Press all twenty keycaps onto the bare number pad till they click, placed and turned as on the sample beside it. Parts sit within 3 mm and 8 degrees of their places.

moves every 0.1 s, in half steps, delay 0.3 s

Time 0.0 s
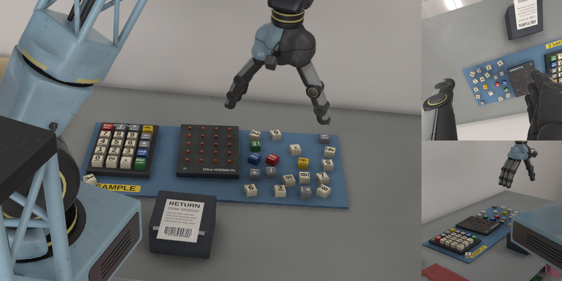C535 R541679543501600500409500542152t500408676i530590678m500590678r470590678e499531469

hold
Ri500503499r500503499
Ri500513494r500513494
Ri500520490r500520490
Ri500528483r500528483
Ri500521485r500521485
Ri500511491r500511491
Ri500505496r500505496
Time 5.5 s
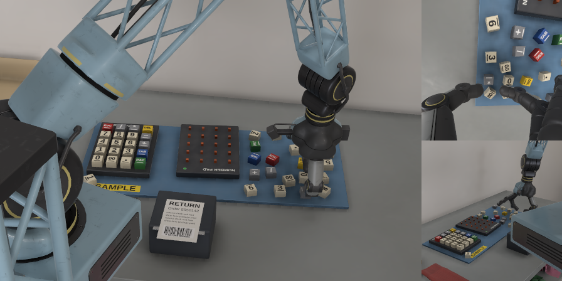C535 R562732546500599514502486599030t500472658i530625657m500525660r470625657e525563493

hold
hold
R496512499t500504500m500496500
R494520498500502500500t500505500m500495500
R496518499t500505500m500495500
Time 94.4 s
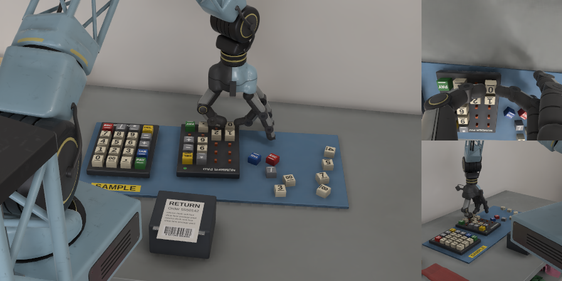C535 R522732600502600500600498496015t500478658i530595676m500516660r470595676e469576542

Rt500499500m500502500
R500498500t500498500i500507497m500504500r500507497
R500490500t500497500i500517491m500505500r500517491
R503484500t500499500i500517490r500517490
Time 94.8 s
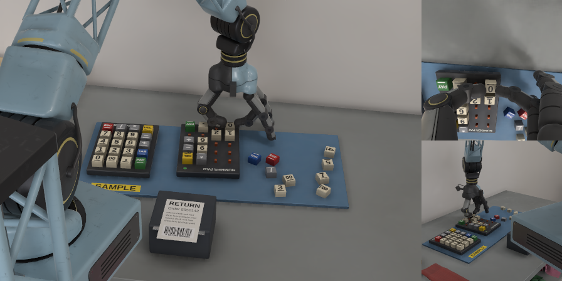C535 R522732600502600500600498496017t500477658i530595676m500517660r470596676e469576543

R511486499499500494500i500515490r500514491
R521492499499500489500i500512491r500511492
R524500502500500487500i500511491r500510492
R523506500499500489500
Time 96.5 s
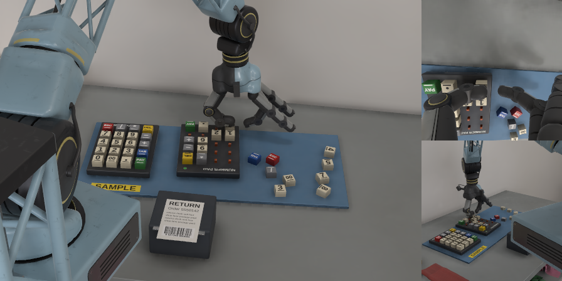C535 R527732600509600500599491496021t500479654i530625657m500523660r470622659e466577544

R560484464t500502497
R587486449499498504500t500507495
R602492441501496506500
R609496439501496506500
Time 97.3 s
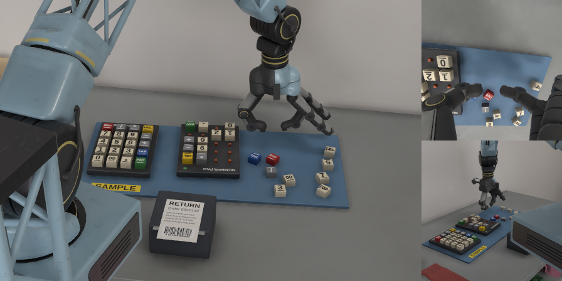C535 R553726585506600500600494500031t500471659i530625657m500526660r470622659e488574534

R572540458500498503500
R544538474
R520522488
R507510495500500500500
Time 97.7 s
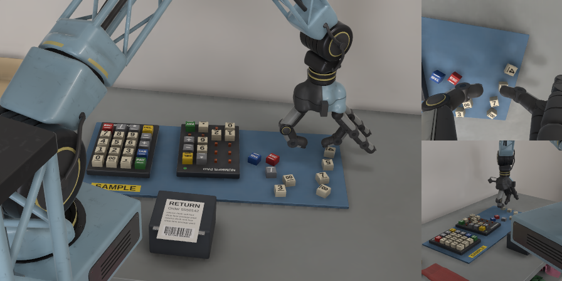C535 R574730573502600500600498502031t500471658i530625657m500526660r470622659e504580529

hold
hold
hold
R500510500t500502500m500496500r500502498
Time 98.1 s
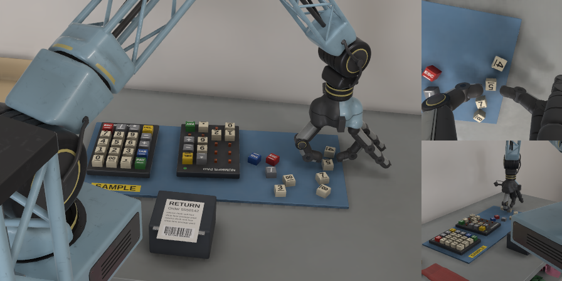C535 R578735570502600500600498503031t500471658i530625657m500526660r470622659e507583528

R502520501t500503500m500495500
R502518501t500504500m500495500
Rt500504499m500495500r500503497
Rt500504499m500495500
Rt500504500m500495500
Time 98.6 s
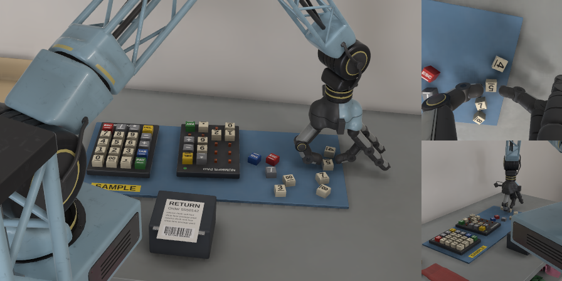C535 R578737571502600500600498503026t500473659i530625657m500522660r470621660e508585529

Rt500504500m500495500
Rt500500499m500497499
R500500500t500501498i500497502m500495497r500502499
R497496500t500504498i500496504m500493497r500499500
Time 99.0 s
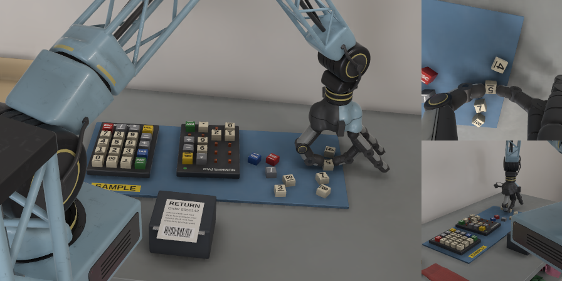C535 R578737571502600500600498503017t500477658i530625657m500517661r470621661e508585529

R482474503500502500500i500495504r500499501
R460452509i500493506m500495498r500495504
R422440517500502500500t500504498m500494497r500493505
R392444523t500505497i500494504m500492496r500496503
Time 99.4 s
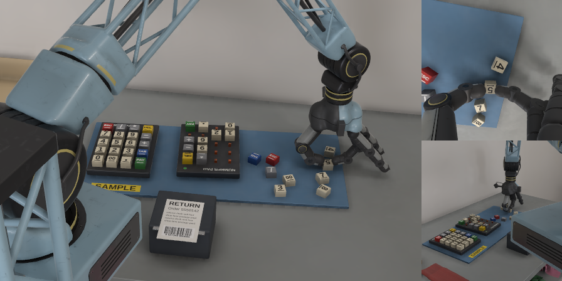C535 R577737571502600500600498503015t500477658i530622659m500516660r470620661e507583529

R372464528497504500500t500506497r500495504
R364486529i500496503m500491495r500494504
R361500529499504502500t500507497i500493504m500490495r500494504
R361502529500504500500
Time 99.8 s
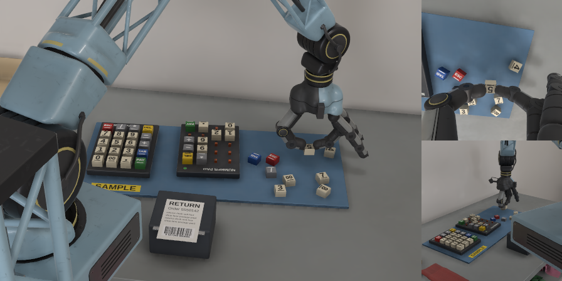C535 R560725575502600501600498501015t500477658i530614666m500516660r470615665e492570530

R368506527500504500500t500508496i500494504m500488494r500495503
R379512526499502502500i500494503r500495503
R411514518499502502500i500494504m500487493r500494503
R444512512t500509495i500494503m500486492r500495503
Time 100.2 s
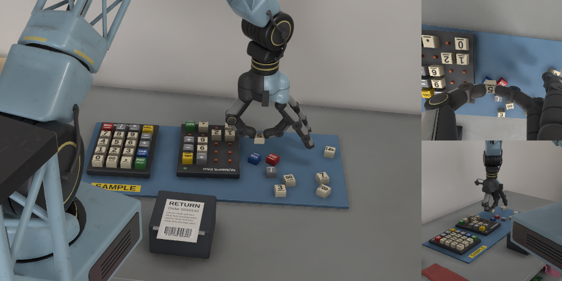C535 R531725581502600500600498498015t500478658i530607670m500516660r470609669e474564533

R472508506i500495503r500494503
Ri500495502r500494503
hold
Ri500497501r500496502
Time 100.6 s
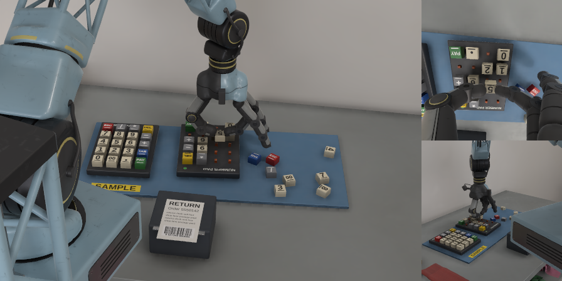C535 R515727584502600500600498496015t500478658i530601673m500516660r470603672e466564535

hold
hold
R503508500
R503516500
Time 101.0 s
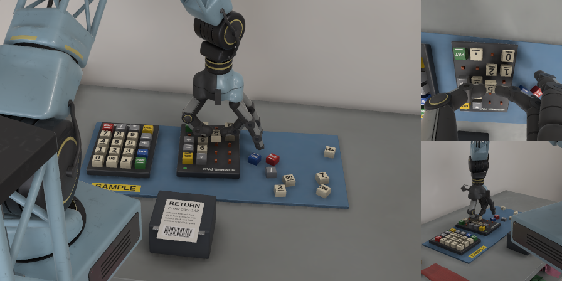C535 R513728584502600500600498496015t500478658i530596676m500516660r470596676e466564536

R501518498
R500514500
hold
hold
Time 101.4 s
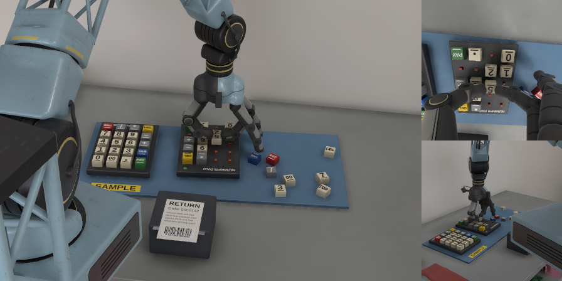C535 R514730584502600500600498496015t500478658i530595676m500516660r470595676e467566537

R500502500
hold
Rt500507497m500489495
Rt500502499m500496498
R500504500t500499500m500501500
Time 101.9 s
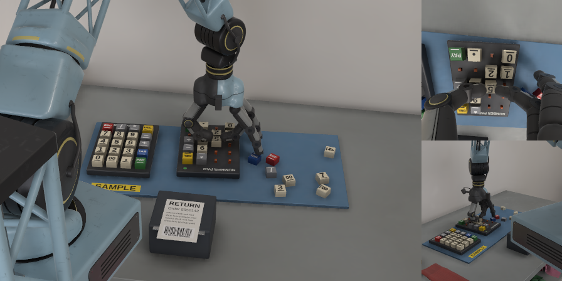C535 R514731584502600500600498496015t500478658i530595676m500516660r470595676e467567537

hold
Rt500498500m500501500
Rm500502500
R500498500t500495501m500503500
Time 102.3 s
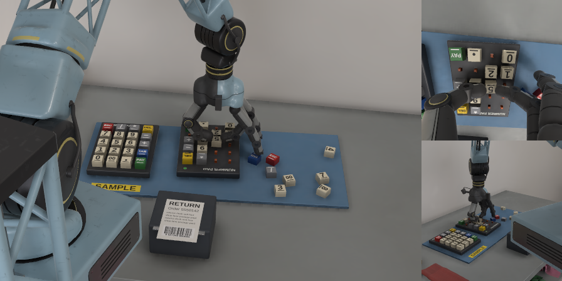C535 R514731584502600500600498496016t500478657i530595676m500517661r470595676e467567537

R500490500t500494501m500504500
R503484500t500494501
R511484499499500494500t500499500i500514493m500503499r500514492
R521490499500500490500t500502500i500520489r500517491
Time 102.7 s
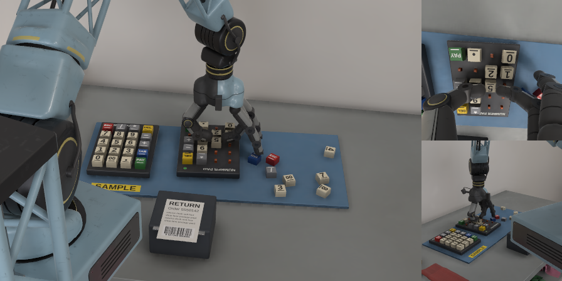C535 R514731584502600500600498496020t500475658i530595676m500519661r470595676e467567537

R526500500500500487500t500503500i500519488r500517490
R527506499499502489500t500503500i500514490r500515489
R513518500499500492500i500511492r500511491
R500526500500500497500r500509492
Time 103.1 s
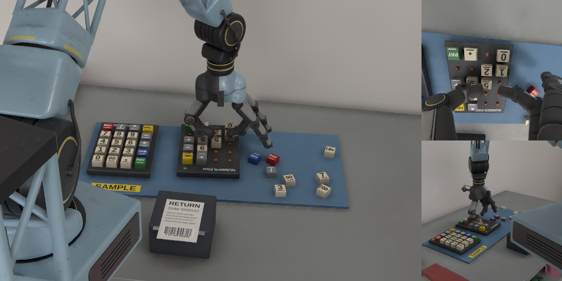C535 R517728584506600500600494497025t500473658i530611668m500522660r470609669e465565537

R496528499i500504497r500505495
R498528499
Rt500497504r500502499
R501522498t500496505r500501500
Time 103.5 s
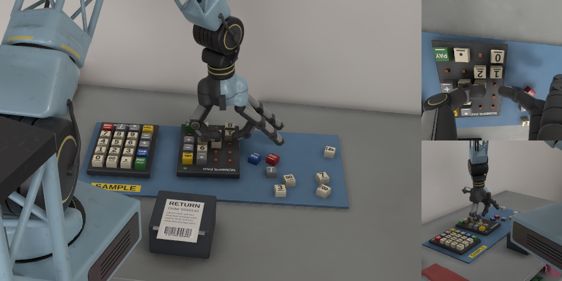C535 R519731584510599500599490496021t500478655i530623659m500522660r470622659e462568539

Rt500495506
Rt500494507
R501518498t500491508m500502500
R500498500t500488509m500503500
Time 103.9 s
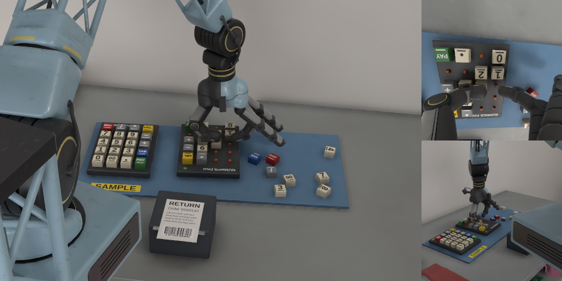C535 R518732584509600500600491496020t500479653i530624657m500522660r470625657e464568539

R501478498498498496500t500487509
R510474490500492497500t500487507
R529478477500484497500t500495502
R560484458500472500500t500503497
R579488443500462503500t500506496
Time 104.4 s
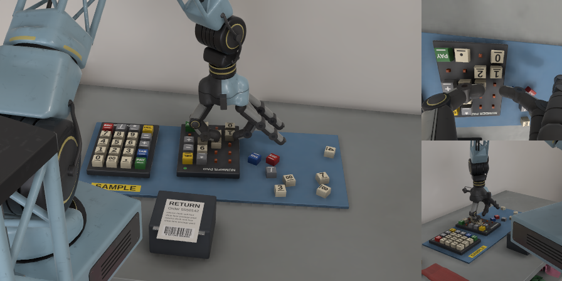C535 R519730584509600500600491496030t500472660i530624657m500525660r470624657e463567538

R588492435500456503500
R591496438500454503500
R589500438499454504500
R589500438500456503500
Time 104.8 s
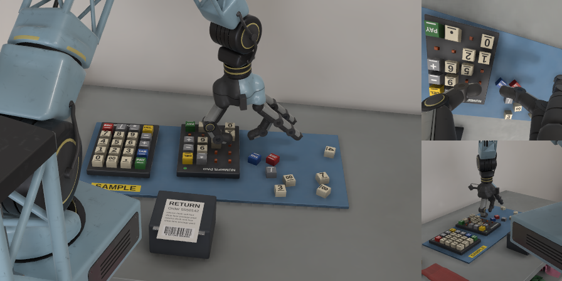C535 R532726575509600502598491520032t500470659i530624657m500525660r470624657e479561529

R590498436499456502500
R589506438499456502500
R591524438497454503500
R585538440499458504500
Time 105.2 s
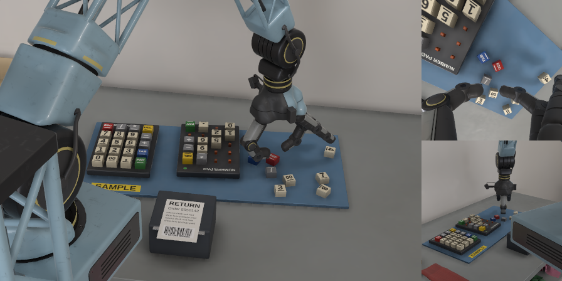C535 R550726562506600504586492551030t500472658i530624657m500525660r470624657e500560516

R562540455500470503500
R537532473500482500500
R516518490
hold
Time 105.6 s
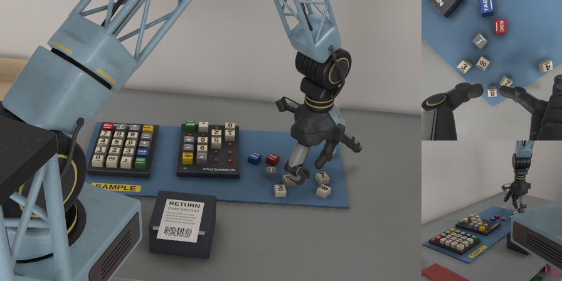C535 R567730551503600504568495573030t500472658i530624657m500525660r470624657e515564507

R500502500501500498500
hold
hold
hold
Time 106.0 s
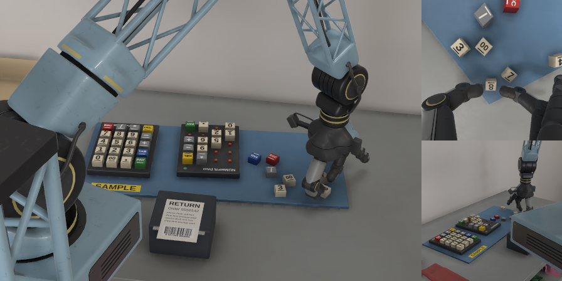C535 R572734547503600504561495579030t500472658i530624657m500525660r470624657e521568505

R499510502t500500499m500499500
R500520503t500503499m500496500
R500518503t500504499m500495500
Rt500504500m500495500
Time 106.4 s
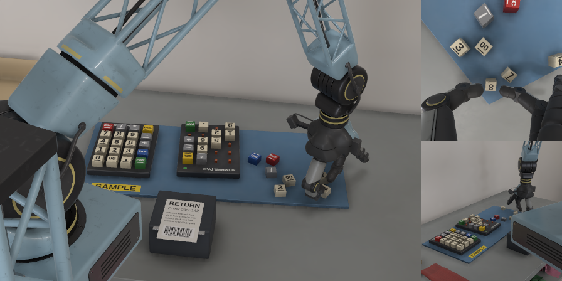C535 R572735547503600504561494579030t500472658i530624657m500525660r470624657e521569505

Rt500504500m500495500
Rt500503500m500495500
Rt500503500m500495500
Rt500500499m500498499
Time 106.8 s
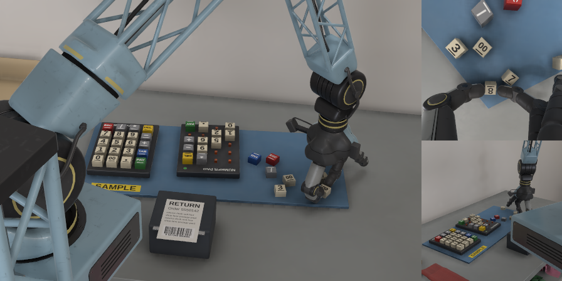C535 R572737548503600504561494579022t500475658i530624657m500520660r470624657e522570506

Rt500502498i500496503m500496497r500498502
R497494500500502500500i500495505r500496503
R484474507500508500500t500504499i500493505m500495498r500496504
R463452517500516500500i500494505r500496503
R432440533500530500500i500494504m500495499r500494504
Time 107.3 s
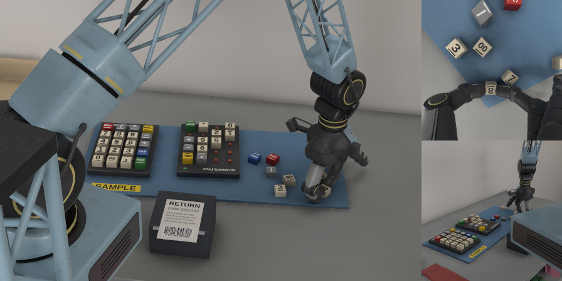C535 R571737548503600504562494578016t500477657i530621660m500516659r470622659e521570506

R405444547499542502500t500504498i500494504m500494498r500494504
R393464553497548500500t500505498i500494504m500493497r500492505
R393486553497550500500t500506497i500494504m500492496r500494504
R396498552500550500500i500494504m500491496r500494504
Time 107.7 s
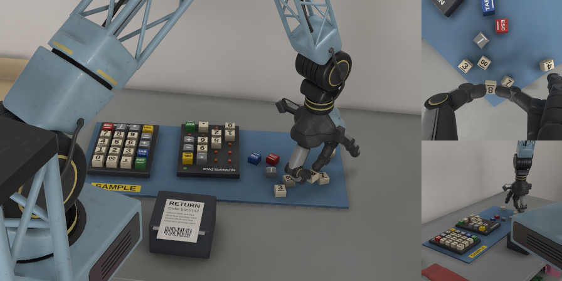C535 R559726554504600504576494564015t500478658i530613666m500516660r470615664e508560510

R396500552500548500500t500507497i500495503m500490496r500495503
R395502551498546499500i500495503m500489495r500494504
R393506553497548500500t500508496i500495503m500488494r500494504
R397512551499546502500t500509496i500495503m500487493r500494504
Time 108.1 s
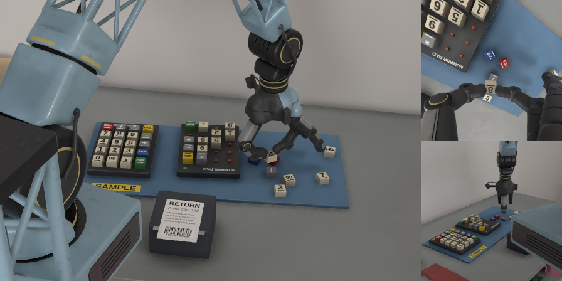C535 R540724563505600502593494537015t500478658i530608670m500516660r470609668e492558519

R422514540500536500500i500495503m500486493r500494503
R449512525500524500500t500510495i500495503m500485492r500494503
R477506512
Ri500496501r500496502
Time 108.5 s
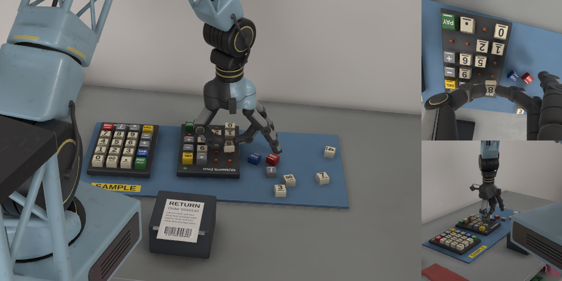C535 R518726574505600500600495504015t500478658i530602673m500516660r470602673e471559530

R500502500
hold
Ri500499501
hold
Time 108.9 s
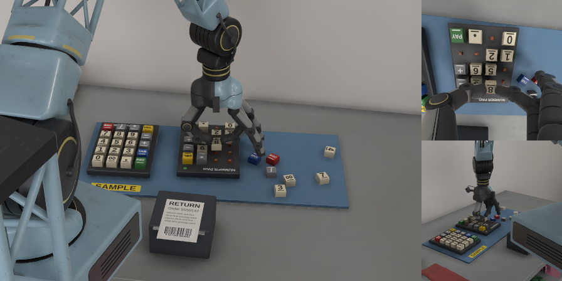C535 R513727576505600499600495497015t500478659i530596676m500516660r470596676e465561533

hold
R499508502500502500500
R497516503
R499520502
R500514500
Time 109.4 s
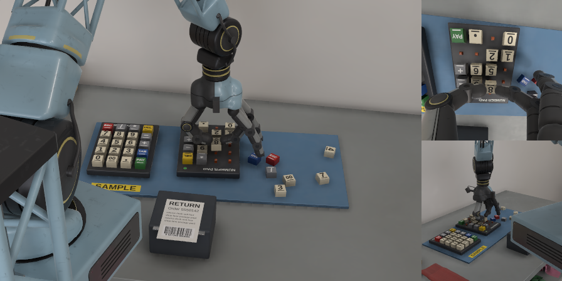C535 R513728576505600499600495497015t500478659i530595676m500516660r470596676e465561533

R500508500
hold
hold
Rt500507496m500489494r500499500
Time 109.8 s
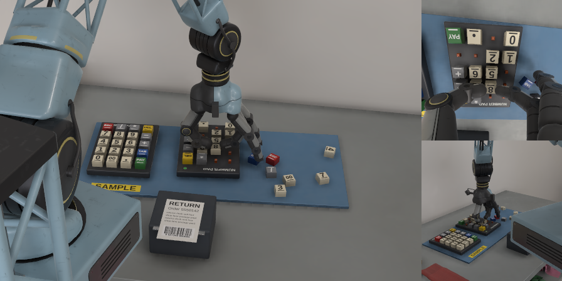C535 R513731577505600499600495496015t500478658i530595676m500516661r470596676e466563535

R500506500t500502499m500496498
Rt500499500m500501500r500501500
Rr500501500
R498504499t500498500m500501500
R500500500t500498501m500502500
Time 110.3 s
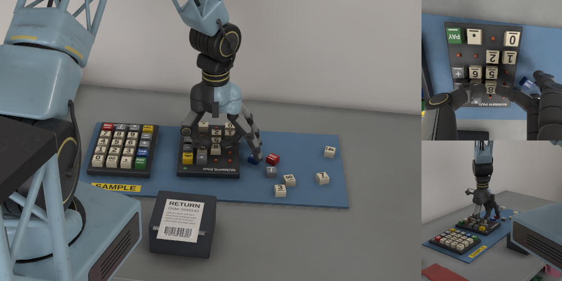C535 R513731577505600500600495496015t500478658i530595676m500517660r470595676e466563535

R500492500t500495501m500504500
R501482498501500498500t500494501m500504500
R511482499501500496500t500497501i500510495m500504500r500509495
R522490498501500493500t500501500i500517491r500517490
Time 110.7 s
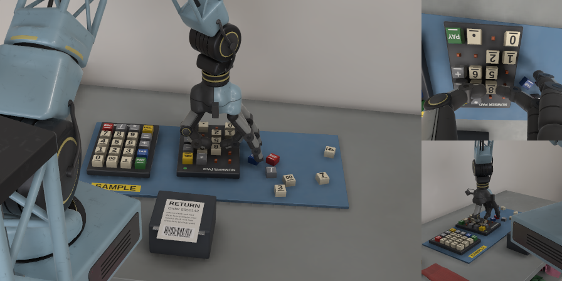C535 R513731577505600499600495496017t500477657i530595676m500518660r470596676e466563535

R528500497499500492500i500519489m500501500r500519488
R528506497498500493500i500515490r500518488
R514518498i500511491
R500532500i500509492r500508493
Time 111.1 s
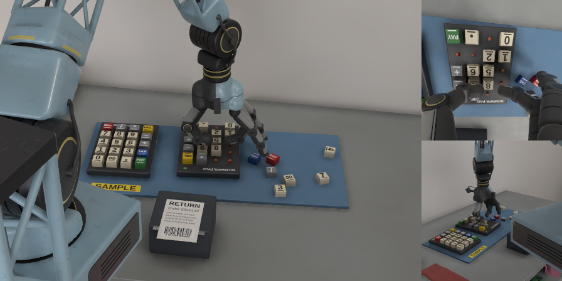C535 R516728577508600500600492496025t500474658i530607670m500522660r470607670e464562534

R494532501i500507494r500504496
R497528500
Rt500497504
Rt500496506
